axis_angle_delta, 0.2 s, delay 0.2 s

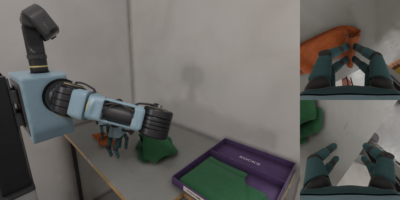R 289 -139 116, 0 1 -100, -91 -42 0, 59, tips 19 -38 131, 19 37 131, -19 37 131, -19 -37 131. L 370 137 52, -10 -24 -97, -42 -87 26, 4, tips 19 12 130, 19 -8 129, -19 -10 129, -19 11 130. Base. Camera -105 -785 574, 66 70 -27, 72 -69 -3

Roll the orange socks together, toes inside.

right position: 0.0 0.0 0.0; gripper: 5.9; thumb: 0.0 0.0 0.0; index: 0.0 0.0 0.0; middle: 0.0 0.0 0.0; ring: 0.0 0.0 0.0
left position: 1.0 1.3 0.0; rotation: -0.74 0.31 0.60 15.3; gripper: 0.0; thumb: 0.0 -1.2 -0.5; index: 0.0 1.6 -0.8; middle: 0.0 1.7 -0.9; ring: 0.0 -1.9 -1.0
